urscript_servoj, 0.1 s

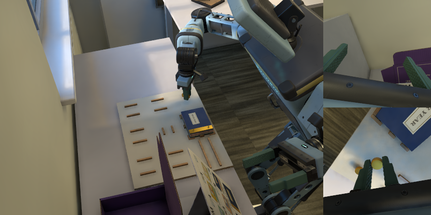R joints 99 66 -75 132 -99 93 -79, 380 -281 856, 0 -1 -100, 59 81 -1, 21. L joints 49 63 42 136 -120 82 1, 430 464 1247, 99 7 -8, 3 -90 -44, 110. Torso joints 375. Base. Camera 693 872 1855, -12 -74 -66, -97 23 -8
servoj([1.7259, 1.1566, -1.3176, 2.3093, -1.7294, 1.6181, -1.3776]) # right
rq_move(206) # right
servoj([0.8530, 1.1069, 0.7291, 2.3751, -2.1005, 1.4335, 0.0223]) # left
rq_move(0) # left
set_torso([0.375])
set_base([0.000, 0.000, 0.0000])

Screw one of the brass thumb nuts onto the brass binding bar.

servoj([1.7607, 1.0579, -1.3278, 2.2977, -1.7102, 1.6531, -1.5626]) # right
rq_move(255) # right
servoj([0.8545, 1.1089, 0.7293, 2.3738, -2.0988, 1.4336, 0.0228]) # left
